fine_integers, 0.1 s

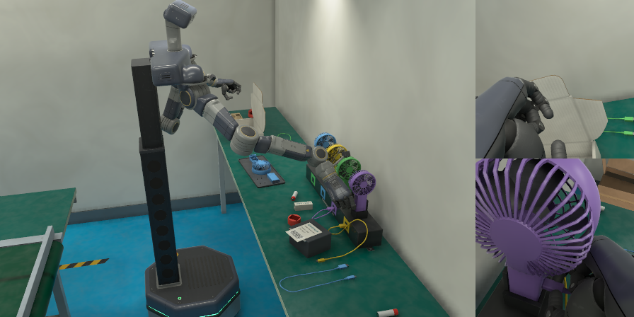R 617 -584 119, 44 -6 -90, -3 -100 5, 0, tips 15 36 105, 18 57 108, 7 45 63, -10 43 56, -22 42 51. L 350 348 306, 44 -16 -88, -86 -34 -37, 17, tips 17 -25 106, 17 -70 108, 6 -44 74, -10 -40 66, -22 -39 59. Base. Camera -79 -1961 1051, 16 89 -43, 98 -20 -4
61675,-58447,11905,30081,-274,7000,34,1497,3592,10529,1832,5750,10847,656,4502,6258,-987,4269,5597,-2183,4167,5094,34986,34788,30592,-23685,17150,-7038,1694,1657,-2461,10619,1686,-6957,10807,641,-4352,7421,-1029,-4038,6597,-2169,-3945,5915,0,0,0

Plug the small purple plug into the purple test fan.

61742,-58423,11809,30091,-236,6956,96,1496,3441,10529,1829,5901,10847,654,4504,6249,-996,4284,5561,-2152,4168,5102,35215,34852,30495,-23692,17153,-7041,1730,1634,-2430,10642,1677,-7000,10818,642,-4353,7431,-1034,-4032,6530,-2146,-3946,5916,20,1,12
